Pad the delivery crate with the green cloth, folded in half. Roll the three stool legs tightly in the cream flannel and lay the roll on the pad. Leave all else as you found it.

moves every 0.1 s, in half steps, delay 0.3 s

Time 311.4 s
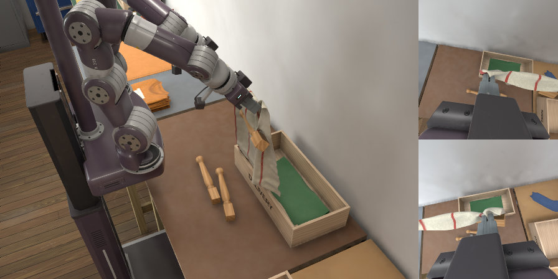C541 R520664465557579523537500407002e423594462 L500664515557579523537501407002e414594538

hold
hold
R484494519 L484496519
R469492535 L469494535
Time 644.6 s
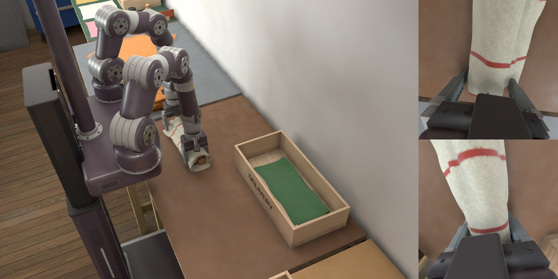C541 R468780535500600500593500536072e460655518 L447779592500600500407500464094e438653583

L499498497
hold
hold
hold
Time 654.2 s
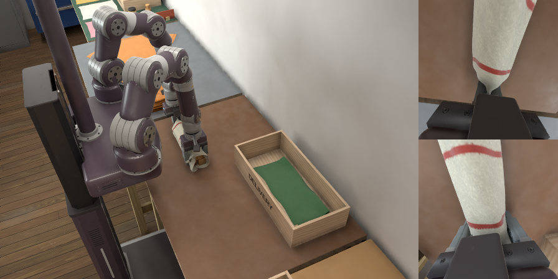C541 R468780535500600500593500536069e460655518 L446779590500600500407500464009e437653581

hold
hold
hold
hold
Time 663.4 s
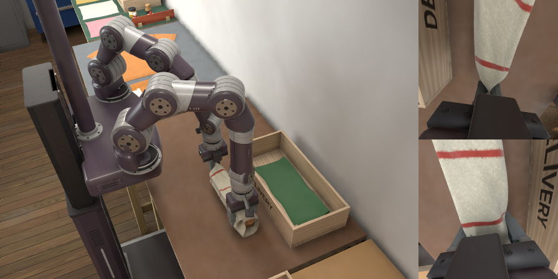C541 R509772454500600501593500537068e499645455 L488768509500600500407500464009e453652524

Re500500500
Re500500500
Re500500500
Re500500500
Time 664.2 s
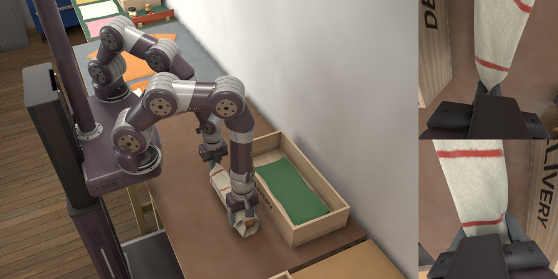C541 R509773454500600501593500536068e500645455 L488768509500600500407500464009e453652524

Re396526508
Re396526508 L497498501
Re396526508 L499498504
Re396526508
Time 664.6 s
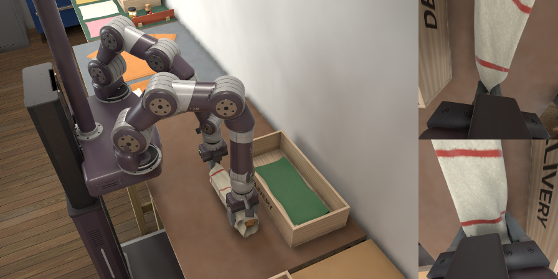C541 R509772454500600501593500536068e499645455 L488768509500600500407500464009e453652524

Re396526508
Re396526508
Re396526508
hold
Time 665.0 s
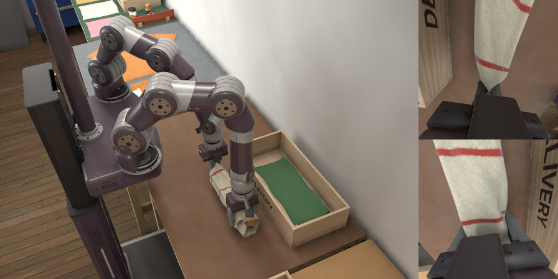C541 R509772454500600501593500536068e500645455 L488768510500600500407500464009e453652524

hold
hold
hold
hold
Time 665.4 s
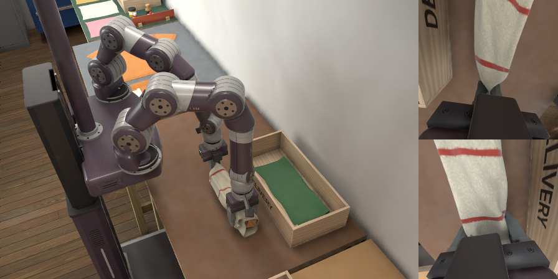C541 R509772454500600501593500536068e499645455 L488768509500600500407500464009e453652524

hold
hold
R497504501 L497508501
R497510501 L497518501
R497514501 L497524501
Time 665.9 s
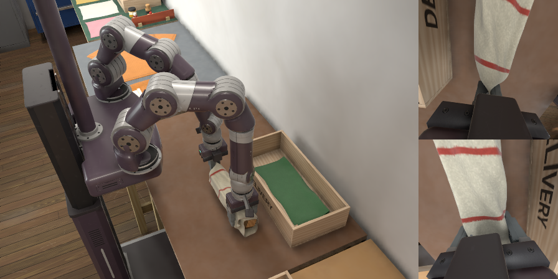C541 R509773454500600501593500536068e500645455 L488768510500600500407500464009e453652524

R499512502 L497524501
R497514501 L497522501
R498516499 L497522501
R500516500 L497524501
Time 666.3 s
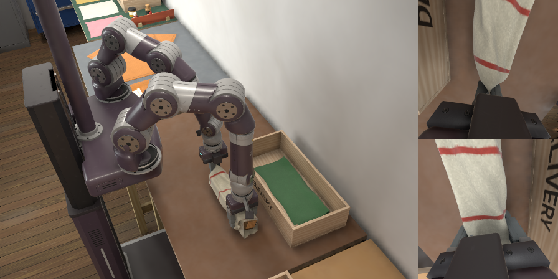C541 R509775454500600501593500536068e500648455 L488772510500600500407500464009e454656523

R499516502500500500497 L497522501
R496512500 L497514501
R496508500
R496508500499502502508
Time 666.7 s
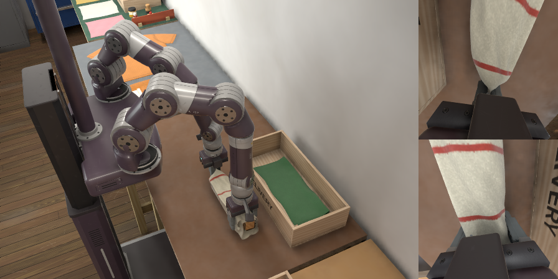C541 R509778454500600501593499537068e499651454 L488778510500600500407500464009e455660523

hold
hold
hold
hold
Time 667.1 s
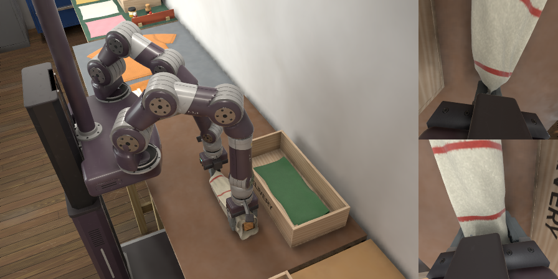C541 R509779454500600500593500537068e500652455 L488779510500600500407500464009e455661523

hold
hold
hold
hold
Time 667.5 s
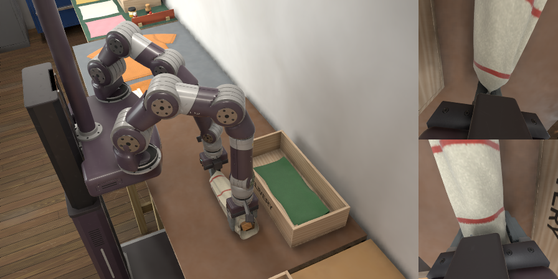C541 R509779454500600501593500536068e500652454 L488779510500600500407500464009e455661523

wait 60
R496494500 L496492500
R496488500 L496482500
R497482501 L498478499
R497480501 L497478501
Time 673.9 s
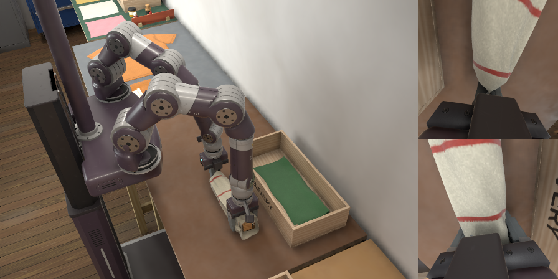C541 R509779454500600501593500537067e500652454 L488779510500600500407500464009e455660523

R497480501 L497478501
R496482500500500500508 L497480501
R497488501 L497486501
R497494501
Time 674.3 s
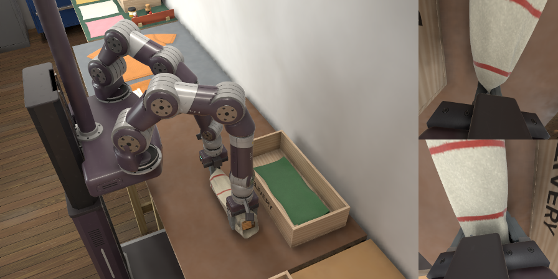C541 R509776454500600500593500536067e500648455 L488774509500600500407500464009e454657523

hold
hold
R497498501500500500508
hold
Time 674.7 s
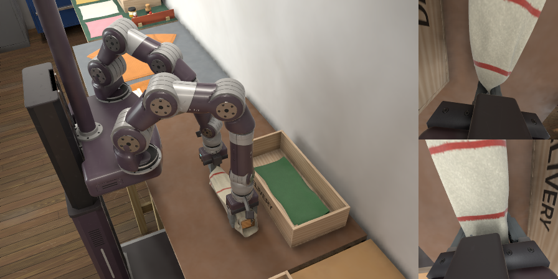C541 R509774454500600501593500537067e500647455 L487772510500600500407500464009e454655523

hold
hold
hold
R497496503
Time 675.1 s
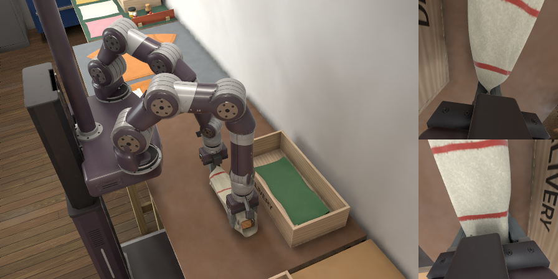C541 R509774454499600500593500537067e500647454 L488772510500600500407500464009e454655523

R496496505
R496496505501502498500
hold
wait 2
R497508501 L498510499
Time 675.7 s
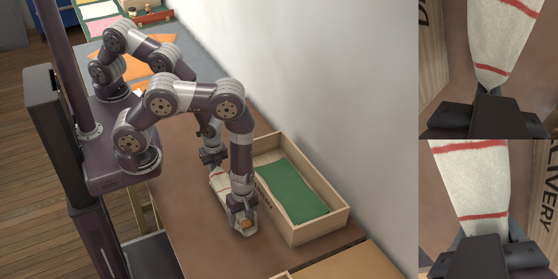C541 R508774455500600500593500537067e499647455 L487772510500600500407500464009e454655523

R497518503 L498522499
R497522503 L498528499
R497520503 L498526499
R496512500 L497516501
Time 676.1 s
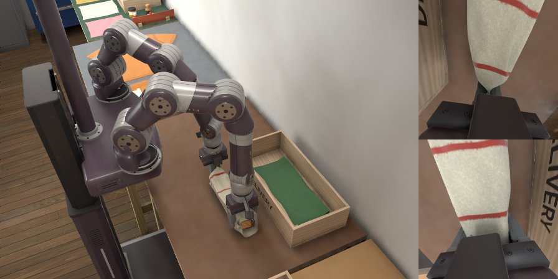C541 R508776455500600501593500537067e499649455 L487775510500600501407500464009e455658523

R496508500
hold
hold
hold
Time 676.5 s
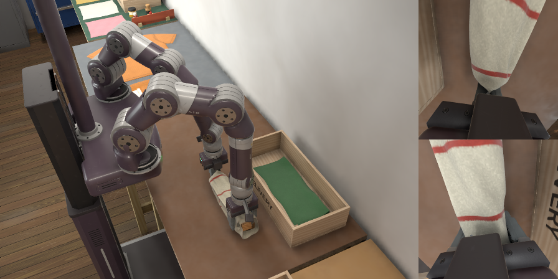C541 R509779455501600501593499536066e499652455 L488779510500600500407500464009e456661523

hold
hold
hold
hold
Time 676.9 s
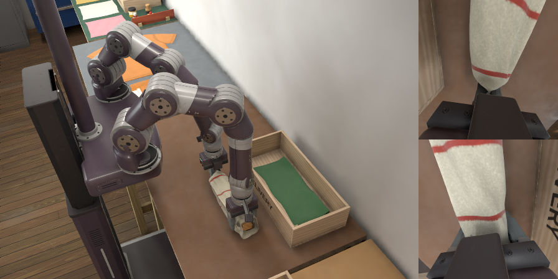C541 R508779455500600501593499536066e499652455 L488779510500600500407500464009e456661523

hold
hold
hold
R497496503 L498492499
R497488501 L498484499
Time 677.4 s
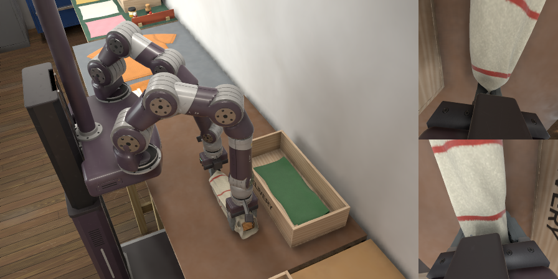C541 R509779455500600501593499536067e499652455 L488779510500600500407500464009e455661523

R497484501 L498478499
R495482502 L496478500
R495480502 L497478501
R495482502 L497480501
R497488501 L497486501
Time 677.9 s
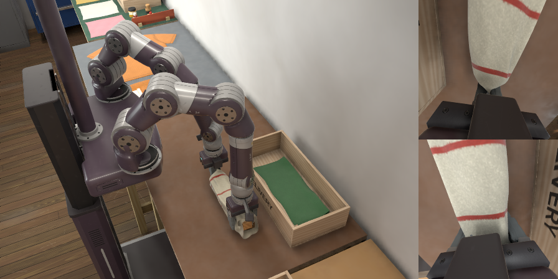C541 R509777455500600501593500536067e499649455 L488776509500600500407500464009e455657523

hold
hold
hold
R497496501500500500508
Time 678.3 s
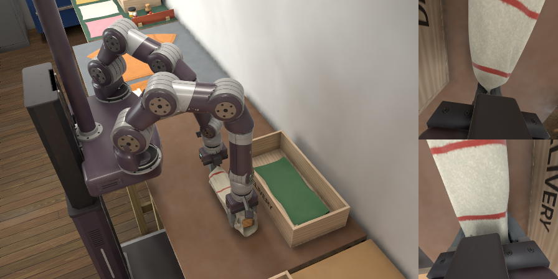C541 R508774455500600501593500536067e499647455 L487772510500600500407500464009e454655523

hold
R497498503500500500508
hold
hold
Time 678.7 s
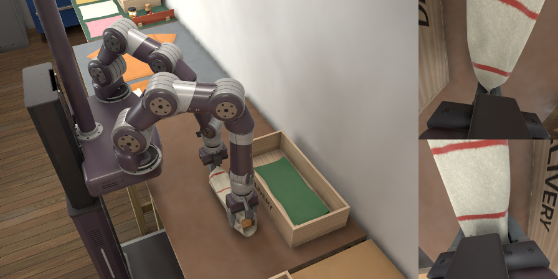C541 R509774455500600501593500536066e500647455 L487773510500600500407500464009e454655523

hold
hold
hold
hold
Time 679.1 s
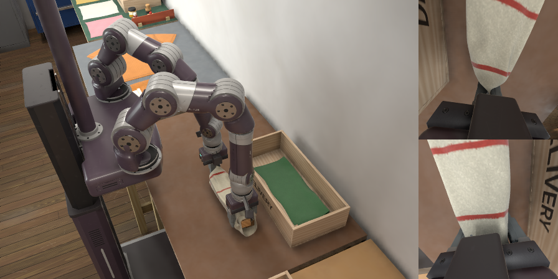C541 R508774455500600501593500537066e500647455 L487773510500600500407500464009e454655523

L498496499
hold
hold
hold
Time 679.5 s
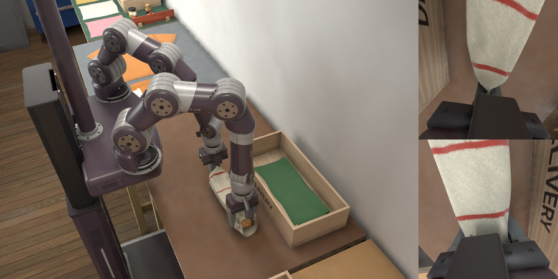C541 R508774455499600500593500537066e500647455 L487773510500600501407500464009e454655523

hold
R498476499 L501480498
R503456497 L504458495
R503438497499500502500 L507438494499500502500
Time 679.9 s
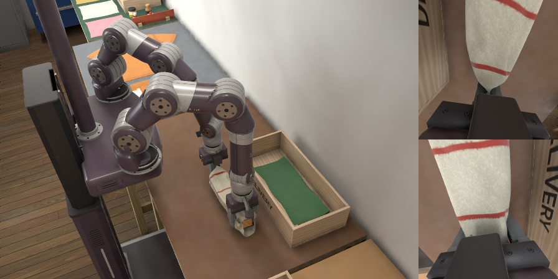C541 R509774455500600501593500537066e500647455 L487772510500600500407500464009e454655523

R505428498e478440502 L510426496
R510422497499502504500 L512420496499500504500
R513416499e447440503 L516420498e487458512
R525428503 L528430500
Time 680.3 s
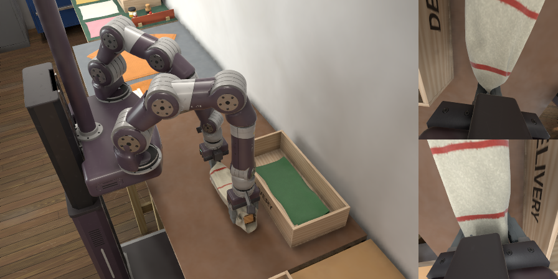C541 R510764454500600500593500537066e500636455 L489763509500600500407500464009e452647524

R534432518 L536444508499500502500
R556448522 L554458515
R570478523 L572478520501500498500
R584490527501500496500 L585490525
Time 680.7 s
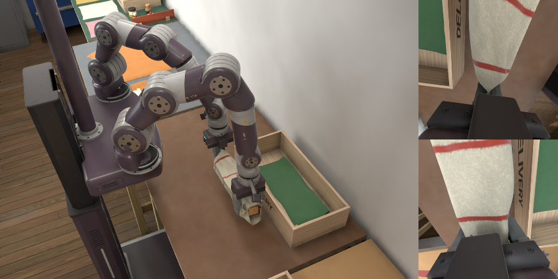C541 R516749453499600499593502536066e492625456 L494747508498600500407498464009e450639527

R587494530502500494500 L588496526500500496500
R586496532502500494500e515516510 L588498528500498494500e551536512
R584498531502500494500e512518507 L585500529e555534509
R579506529502500494500e532548512 L578508526502500494500e553540508
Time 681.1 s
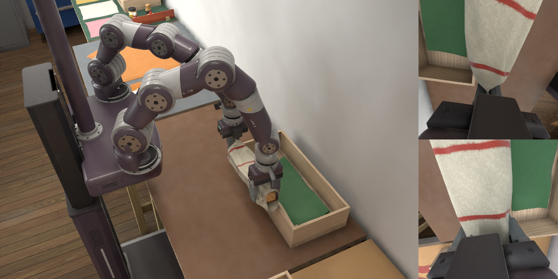C541 R531745458499600500593501536066e496628459 L510743513499600500407499464009e459645530

R572518524e534554511 L568520525502500494500e545548507
R557532518501502496500e531558508 L555536519e536558506
R539546515e529562507 L540550514500500496500e530562505
R523558511e525562508 L524562510e523566503
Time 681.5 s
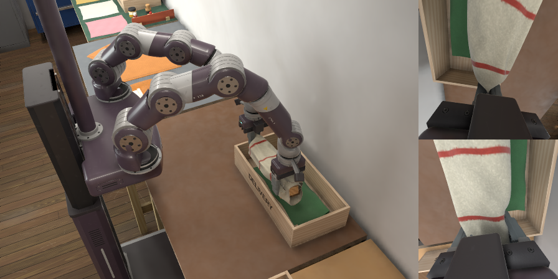C541 R549747464501600501593498537066e503638462 L528745519501600501407502464009e470653531

R514564508e525564503 L514566508e516568502
R507564505 L505566504
R504556501 L502560501
R500544500 L500552500
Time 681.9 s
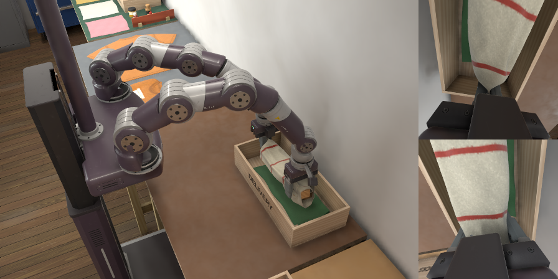C541 R557758467502600501593498536066e508651464 L537756522502600502407503464009e475667532

R497536501 L497544501
R497530501 L496534500
R497524501501500498500e504520500 L496528500e502528501
R497510501e506510500 L497516501e504516500
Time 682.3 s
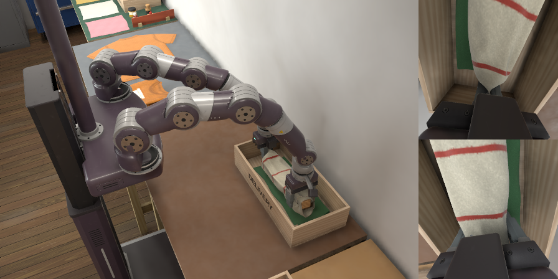C541 R558770467502600501593497536066e511661464 L538769522503600502407503464009e476679532

Le502510501
hold
hold
hold
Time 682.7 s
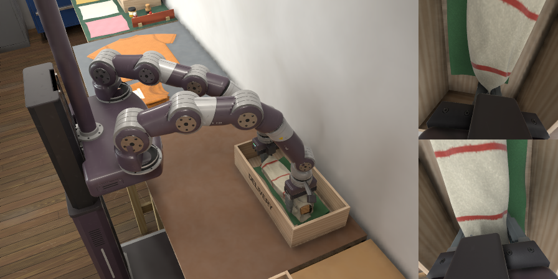C541 R559775467503600502593496536066e512663464 L538774522503600502407503464009e476682532

hold
hold
hold
hold
